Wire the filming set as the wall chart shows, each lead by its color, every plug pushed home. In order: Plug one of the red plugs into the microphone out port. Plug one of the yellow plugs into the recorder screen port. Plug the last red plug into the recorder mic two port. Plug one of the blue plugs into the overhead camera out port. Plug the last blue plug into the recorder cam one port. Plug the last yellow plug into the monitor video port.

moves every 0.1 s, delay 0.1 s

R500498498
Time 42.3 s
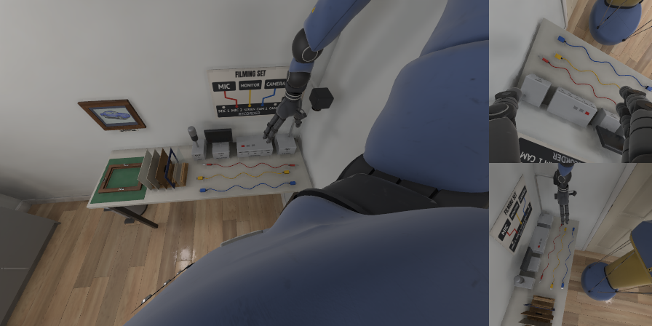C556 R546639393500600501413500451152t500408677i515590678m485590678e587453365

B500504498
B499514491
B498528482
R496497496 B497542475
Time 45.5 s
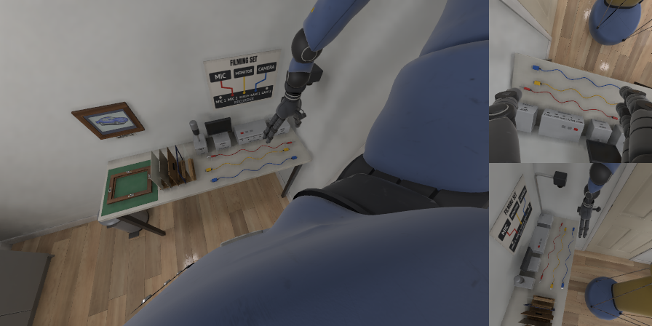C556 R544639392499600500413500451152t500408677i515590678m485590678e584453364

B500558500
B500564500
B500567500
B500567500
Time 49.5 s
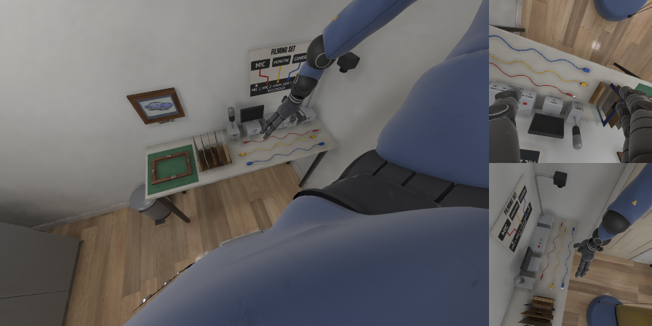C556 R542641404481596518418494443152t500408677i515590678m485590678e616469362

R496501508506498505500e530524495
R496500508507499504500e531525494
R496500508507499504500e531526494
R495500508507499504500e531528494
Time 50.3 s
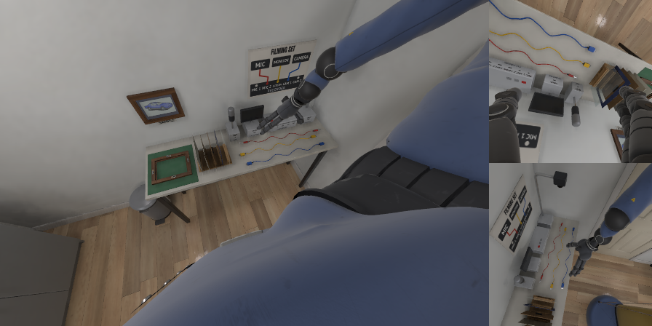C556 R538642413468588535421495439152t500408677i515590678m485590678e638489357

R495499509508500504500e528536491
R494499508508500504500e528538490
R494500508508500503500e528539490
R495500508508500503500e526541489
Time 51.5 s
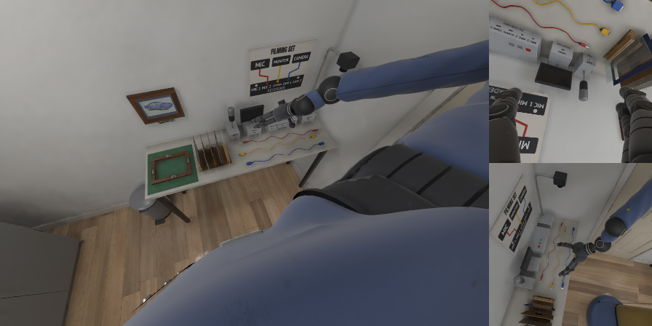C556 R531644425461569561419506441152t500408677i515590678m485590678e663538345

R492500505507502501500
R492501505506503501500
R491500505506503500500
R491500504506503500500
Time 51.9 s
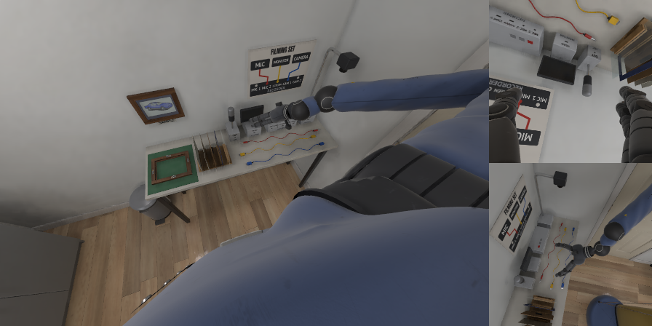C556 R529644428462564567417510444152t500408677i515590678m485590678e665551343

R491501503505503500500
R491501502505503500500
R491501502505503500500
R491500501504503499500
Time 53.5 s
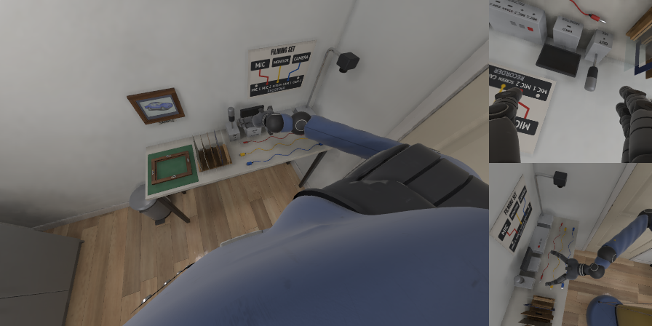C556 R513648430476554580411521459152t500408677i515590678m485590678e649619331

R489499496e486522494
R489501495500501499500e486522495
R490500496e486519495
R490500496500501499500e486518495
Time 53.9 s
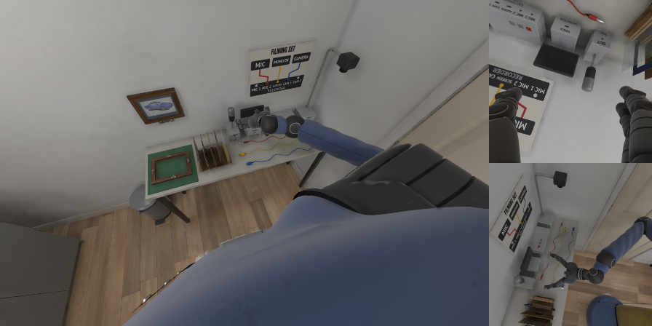C556 R509649429478555581411522461152t500408677i515590678m485590678e642629330

R490499496500502499500e486517496
R490499495e485516496
R491499496500501499500e488515496
R491499496e488513496
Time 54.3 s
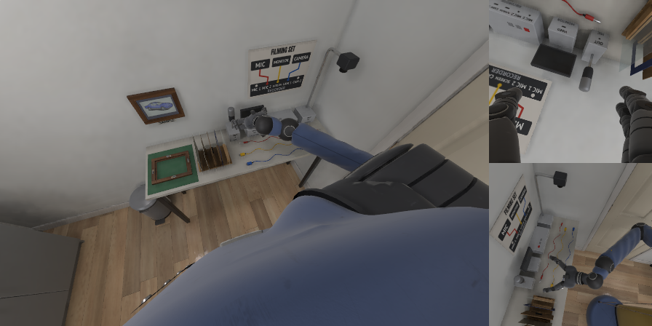C556 R505649428480555581410523462152t500408677i515590678m485590678e636637328

R492499496499501499500e489512498
R493499496e489511497
R493498497e491511497
R494500496500500499500
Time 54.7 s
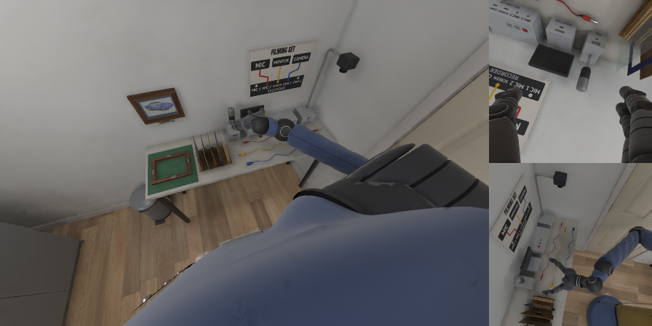C556 R503649427481556580410524463152t500408677i515590678m485590678e633640329

R494499496
R495499496
R496499497499500500500
R497499497
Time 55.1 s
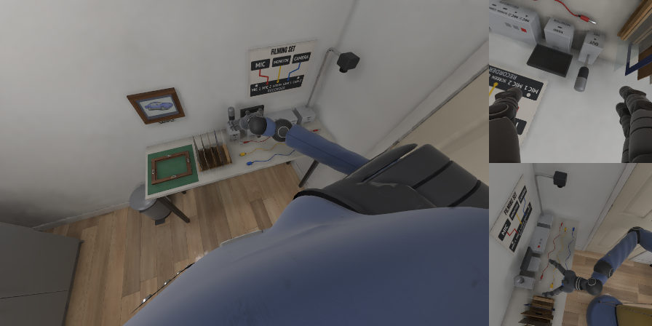C556 R501649426482557580411525462152t500408677i515590678m485590678e631640330

R497501496
hold
R499500499
hold
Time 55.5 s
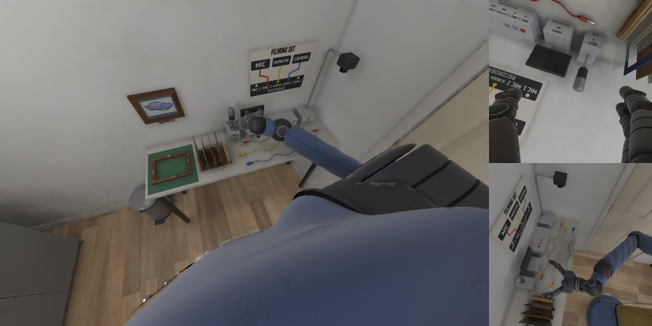C556 R500649426482557580411524462152t500408677i515590678m485590678e627646327

hold
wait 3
R498498497
R498498496
hold
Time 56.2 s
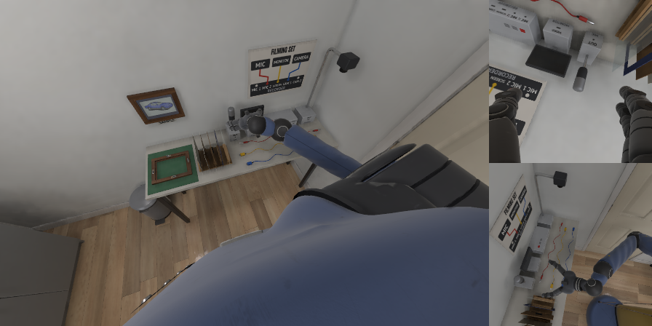C556 R500649426482557580411524462152t500408677i515590678m485590678e627646327

hold
hold
Re501502494
Re496510487
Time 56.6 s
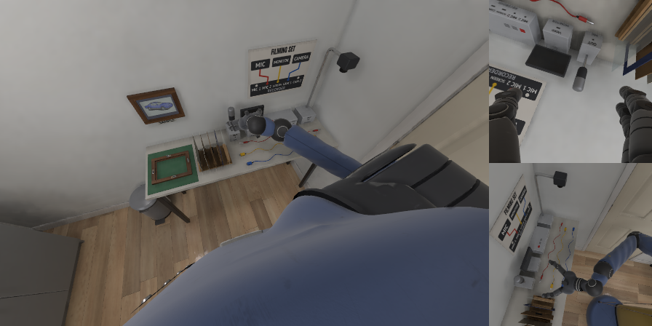C556 R500649425482557580411524462152t500408677i515590678m485590678e627646327

Re491518481
Re489520480
R500497499e490516483
Re490514485
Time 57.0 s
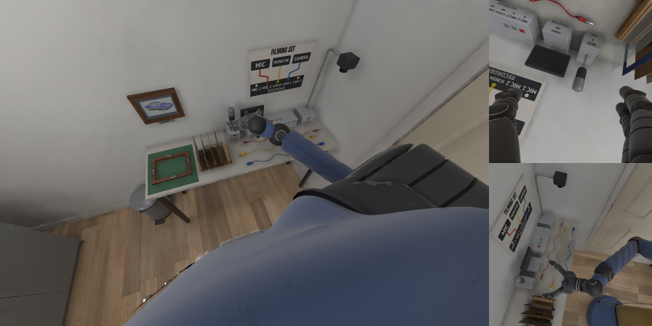C556 R500649425481558579411524462152t500408677i515590678m485590678e623653320

Re489513486
Re486515486
R499498499501501500500e485514487
Re479518484
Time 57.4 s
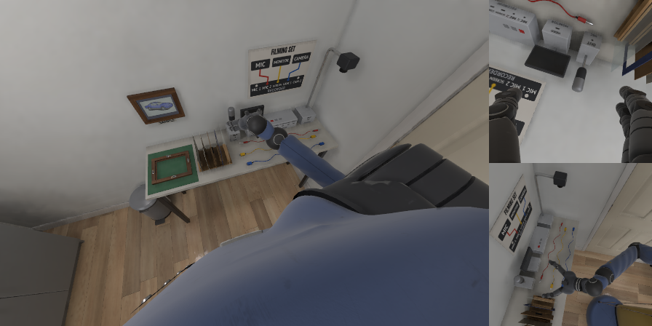C556 R500649426482558579411524462152t500408677i515590678m485590678e617659314

R499500497e473523480
Re484511490
Re482512490
Re478514488
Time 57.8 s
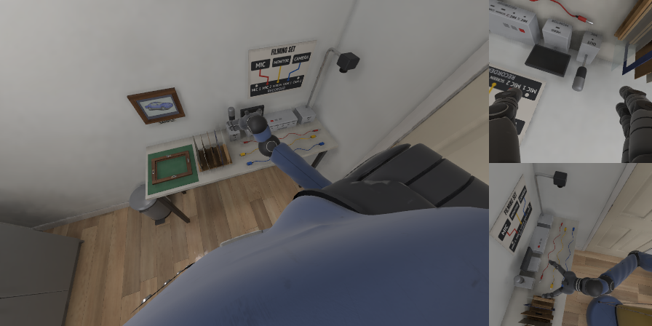C556 R500649425481558579411524462152t500408677i515590678m485590678e607668307

R501499499e473516487
Re470515486
R500499499501501499500e468515486
Re480508491
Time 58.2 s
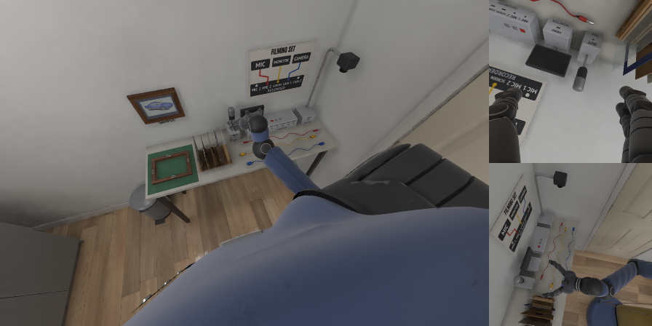C556 R500649425481558580411524462152t500408677i515590678m485590678e595675301

hold
hold
hold
R498498497
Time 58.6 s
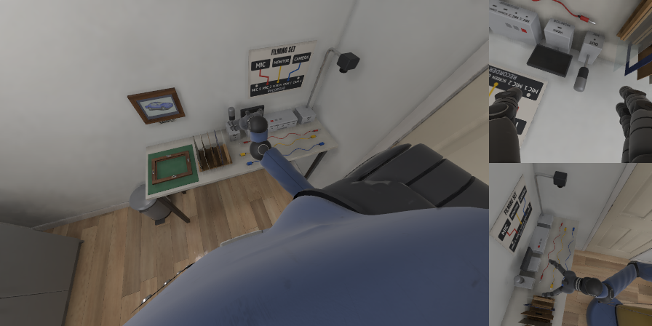C556 R501649426482557580411524463152t500408677i515590678m485590678e592676300

R497499497t500504500i500496500m500496500
R498504500499500499500t500512500i500488500m500488500
R498511502497501499500
R499521506494502498500t500510499i500489499m500489499
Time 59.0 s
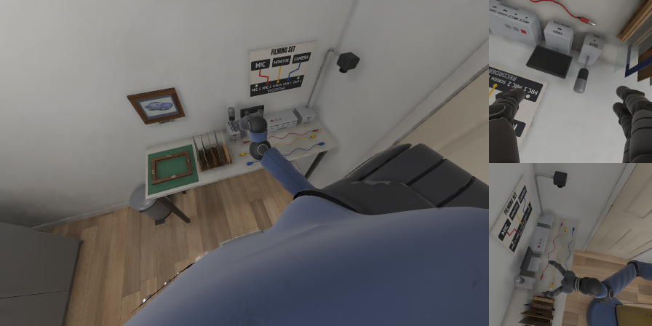C556 R501652427483559579411524463139t500418677i515580679m485580679e591676300

R499530510490502496500t500508499i500489499m500490499
R499535512487503495500t500507500i500489500m500489500
R500535513485504495500t500506500i500488500m500488500
R501535514483505496500t500506500i500487500m500487500
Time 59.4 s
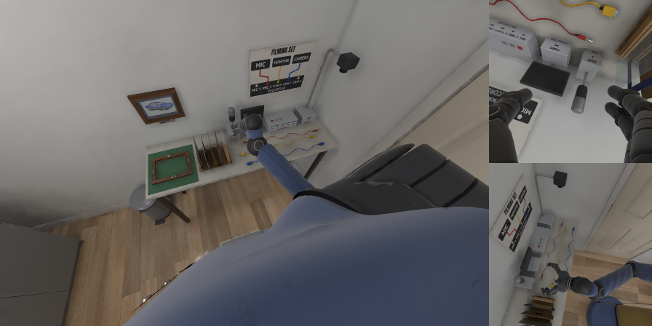C556 R501667432491572569411524462118t500427677i515567678m485567678e588675307

R499535512482505497500t500507500i500488500m500488500e466503520
R499534513482506497500t500508500i500488500m500488500e468500525
R500533513481506497500t500509500i500488500m500488500
R502534514480507498500t500509500i500488496m500488496
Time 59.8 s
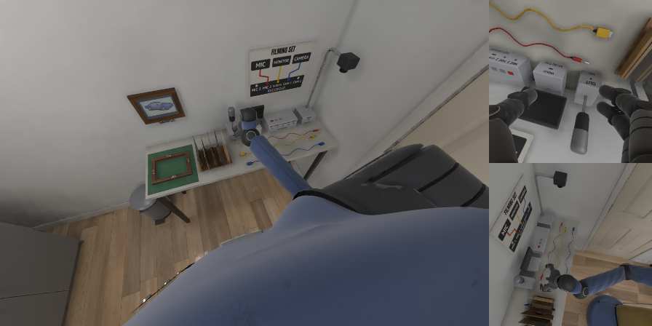C556 R502683437498588548408518464094t500436677i515552678m485552678e575676315

R502534514480507499500t500509500i500488490m500488491
R501535514481507500500t500510500i500487484m500487484
R502535514482508501500t500510500i500488486m500488486
R502536514483508501500t500511494i500489491m500489491
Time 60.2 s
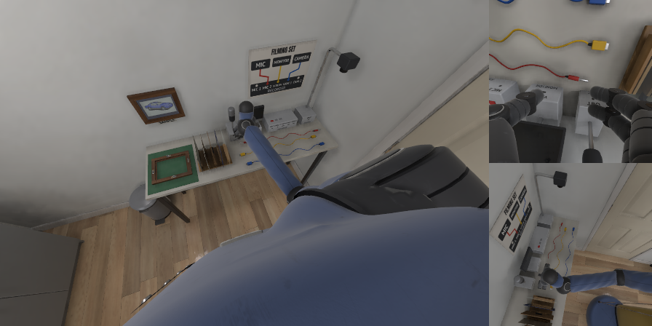C556 R503696442502597525405510469068t500446677i515537665m485537666e563676321

R501536513485507502500t500512489i500490497m500490497
R502532512488506502500t500512484i500494499m500494499
R502527510491505501500t500513487i500495500m500495500
R501518507495503500500t500510492m500497500
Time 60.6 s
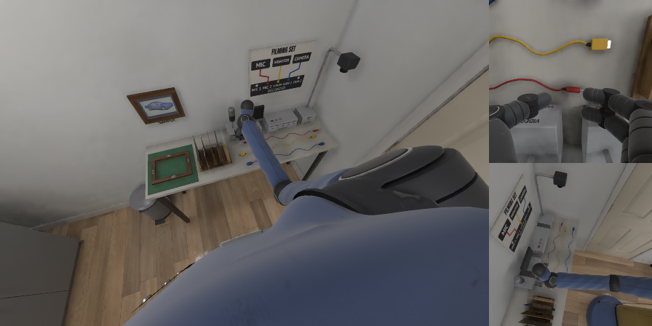C556 R504713448500600503402501478040t500464661i515526660m485526660e546673328

R500511504498502500500t500507497
R500505500499501500500t500505500
Rt500505500
R500498499
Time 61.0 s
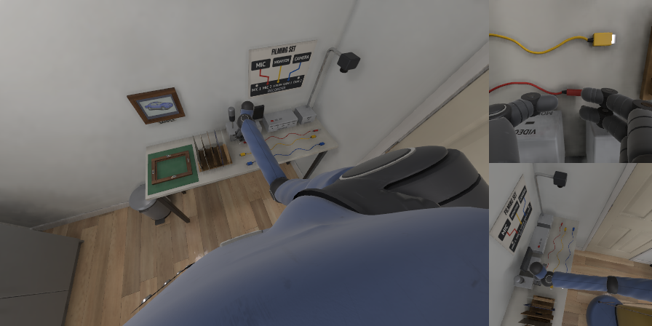C556 R504716449500600499402500480030t500472659i515524660m485524660e544672330

hold
Rt500501500
hold
R500498500
R501497500
hold
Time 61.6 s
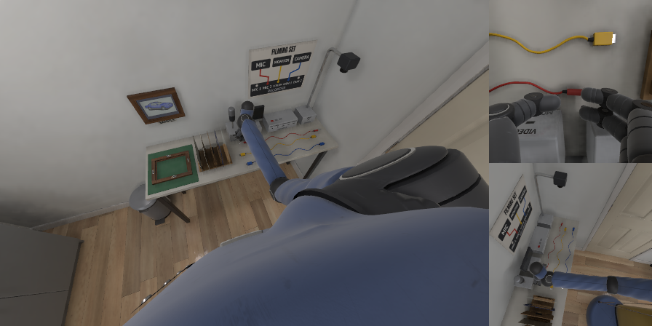C556 R504716449500600500402500480028t500474658i515524660m485524660e544672330

hold
hold
R501501500t500497500i500503500m500503500
R503504501
R505508502
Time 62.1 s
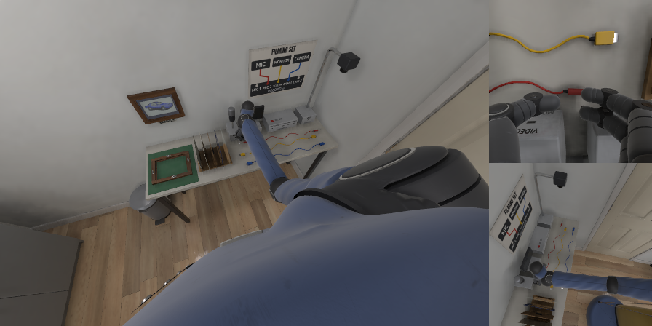C556 R505717450500600500402500480031t500472659i515526660m485526660e543672330

R507512502
R507514502
R507514502501499500500
R504513501
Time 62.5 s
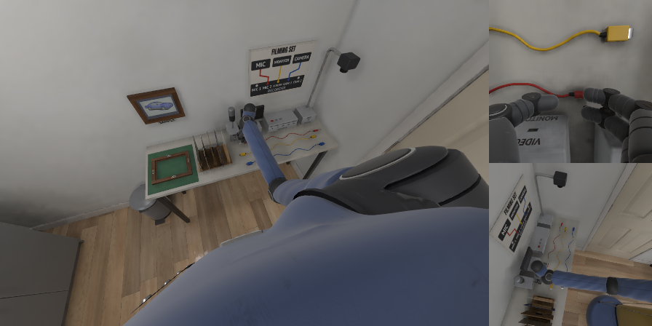C556 R507723451500600499402500479033t500471659i515527660m485527660e542672329

R502511500
R500507499
R500504498
R500501496
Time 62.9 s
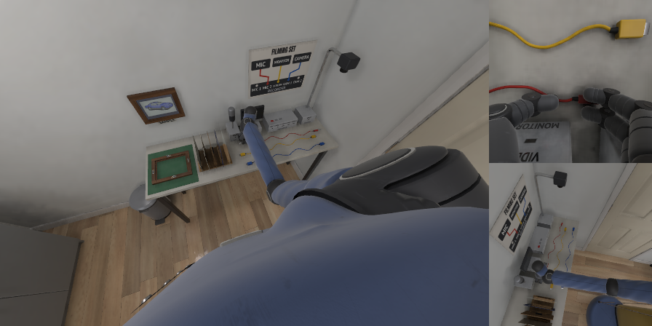C556 R508728452500600500402500479033t500471659i515527660m485527660e540673328

R501499493
R503498488
R505498484e508503493
R505498481500501500500
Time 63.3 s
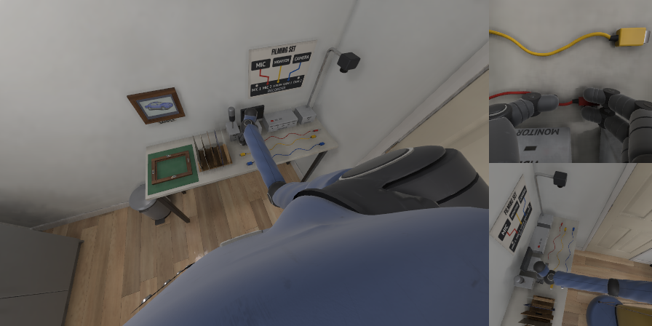C556 R509728447500600500402500479033t500471659i515527660m485527660e542675324

R506498481500502500500
R506499480
R505498482500502500500
R503499486
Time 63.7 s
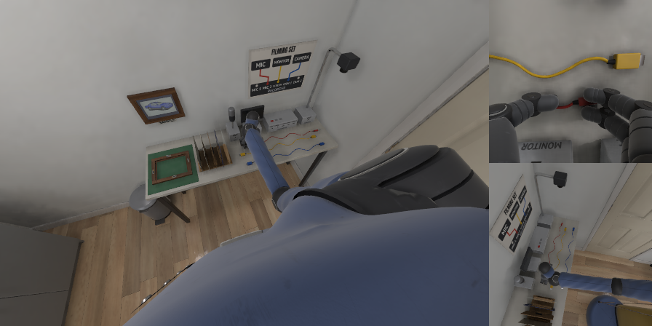C556 R512728440500600501402500481033t500471659i515527660m485527660e547677318

R502497492
R501493495
R500488498499499500500
R500485499499492500500
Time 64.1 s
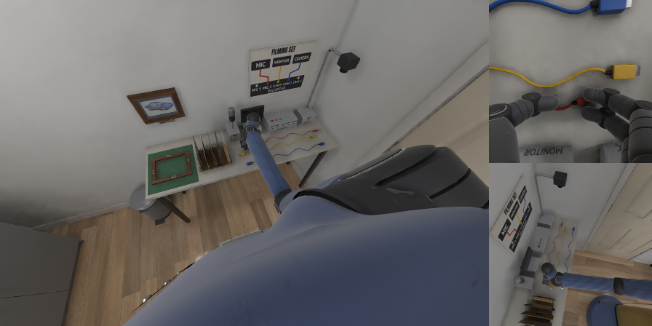C556 R512726438500600500402500481033t500471659i515527660m485527660e549678317

R500485499500484500500
R500487498500476500500
R500490498500470500500
R499492499500468500500
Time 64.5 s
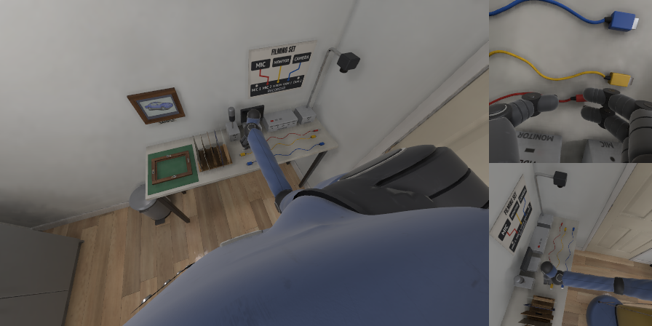C556 R512721438500600500410500457033t500471659i515527660m485527660e549678317

R499493499500468500500e493501499
R498493499501468500500
R499493499501469499500
R498494499500469499500
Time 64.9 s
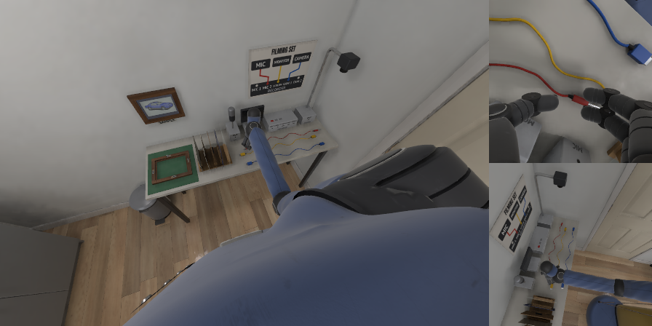C556 R512719438500600500444500417033t500471659i515527660m485527660e546679315

R498494499500469500500e482500497
R496494499500468500500e473500495
R495495498500468500500e470499496
R494496498500469500500e470498499
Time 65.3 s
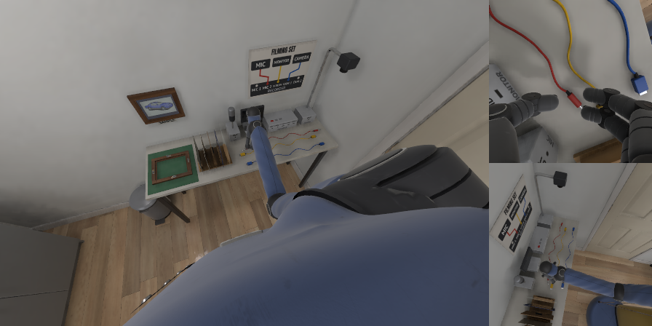C556 R511717438500600500487500401033t500471659i515527660m485527660e536679313

R494497498500471500500e470496501
R494497499501474500500e472495504
R495498498500479500500e477494505
R496498498500485500500e484495506
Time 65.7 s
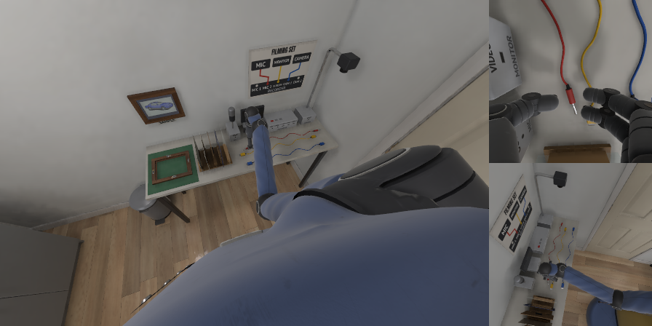C556 R509717438500600500525500403033t500471659i515527660m485527660e525678313

R497498499500491500500e490496506
R499498499500496500500
R499498499
R499498499
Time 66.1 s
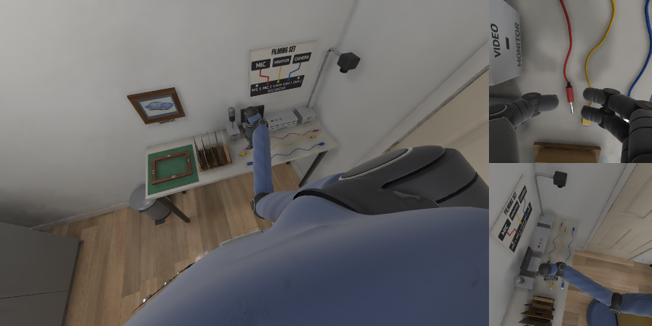C556 R508716438500600500534500406033t500471659i515527660m485527660e522677313

hold
R500499499t500503500i500497500m500497500
R499503499500498500500t500504499i500498499m500498499
R499508499500494500500t500503500i500497500m500497500e499498504
R499513499500489500500t500502499i500499499m500499499e498498505
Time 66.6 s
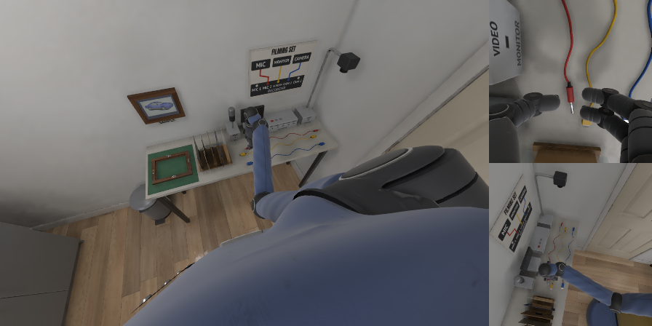C556 R508718438500600500537500407028t500475658i515525660m485525660e522677314

R498517499500486500500t500503499i500498499m500498499e498497507
R499518499500485499500t500499500i500499500m500499500e500497508
R499516499501487500500t500501500i500498500m500498500e501497509
R500513499500492500500t500498501i500500501m500500501e503498507
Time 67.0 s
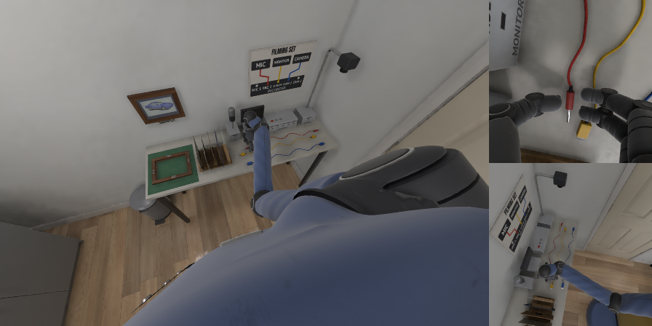C556 R507725438500600500553500415026t500476658i515524659m485524659e521676315

R500511498500497500500e505499506
R499508498e506499505
R499504499m500501500e506499504
R499502499e505499503
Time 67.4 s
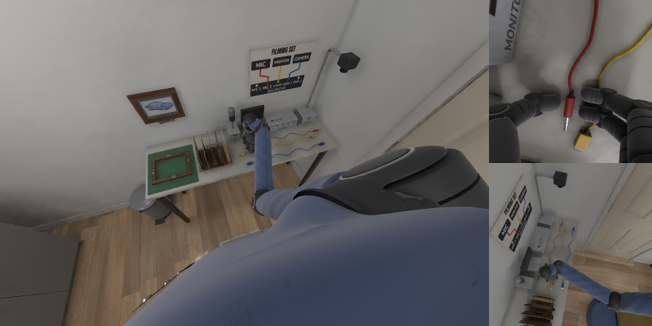C556 R507730438500600500557500418026t500475658i515524660m485523659e523676317

Ri500501501e504500502
Rm500501501
hold
R500501499t500504501i500497501m500497501
R500500499t500505501i500496501m500496501
R501498499
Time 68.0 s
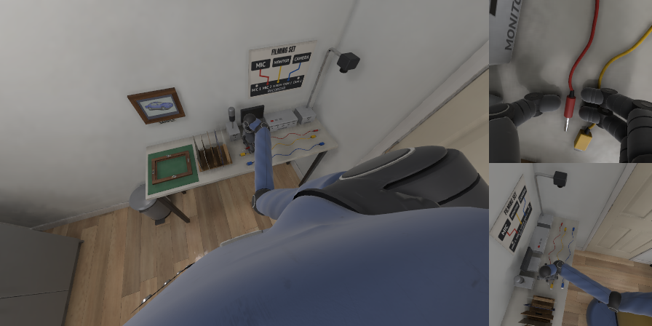C556 R507730438500600500557500418026t500475658i515524659m485523659e523676317

Rt500503500i500495500m500495500
Rt500503500i500495500m500495500
Ri500495500m500495500
Rt500503500i500495500m500495500
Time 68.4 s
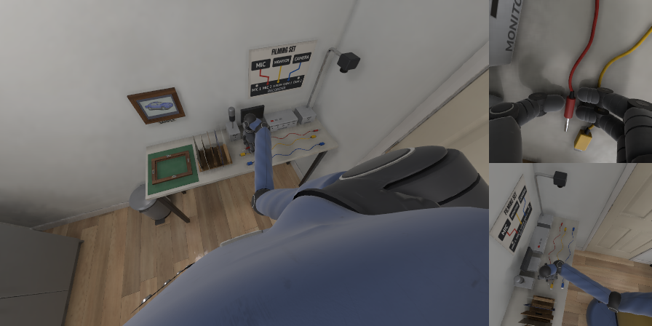C556 R508729438500600500557500418014t500481659i515517660m485517660e522676317

Rt500503500i500495500m500495500
Rt500504500i500495500m500495500
Rt500499500i500499500m500499500
Rt500502499i500498499m500498499
